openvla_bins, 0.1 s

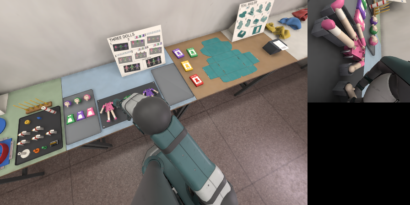R -232 -3 830, 10 -12 99, -98 -18 8, 3, tips 15 34 125, 16 59 126, 6 44 68. Base. Head 53 66. Camera 1601, 0 -41 -91

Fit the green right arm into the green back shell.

128 128 128 128 128 128 0 128 127 129 128 127 128 128 128 128 128 128 128 128 128
